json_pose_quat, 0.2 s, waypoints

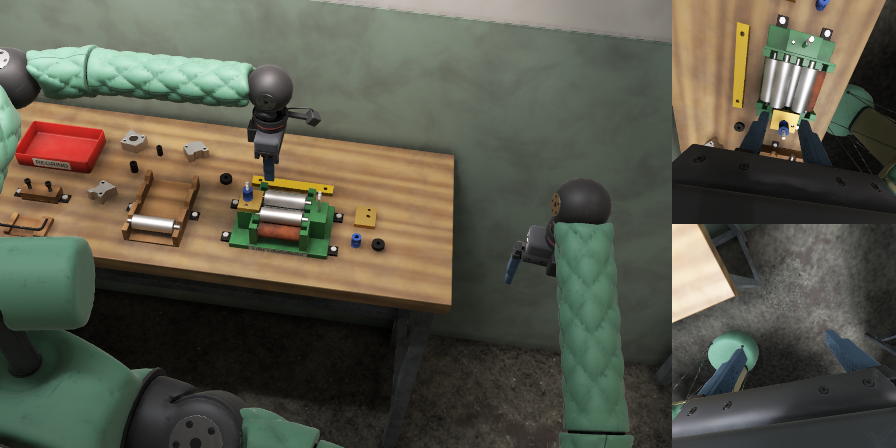R 510 -714 236, 0 0 -100, 0 -100 0, 110. L 694 -147 182, 1 0 -100, -99 -13 0, 42. Base. Camera -305 -482 1228, 64 12 -76, 25 -97 6
{"right": {"position": [0.510, -0.714, 0.236], "rotation": [0.000, -1.000, 0.000, 0.001], "gripper": 0.110}, "left": {"position": [0.694, -0.147, 0.182], "rotation": [0.000, -0.752, 0.660, -0.003], "gripper": 0.042}, "base": [0.000, 0.000, 0.000]}

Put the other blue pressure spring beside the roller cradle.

{"right": {"position": [0.510, -0.714, 0.235], "rotation": [0.000, -1.000, 0.000, 0.002]}, "left": {"position": [0.681, -0.108, 0.149], "rotation": [-0.001, -0.752, 0.660, 0.001]}}
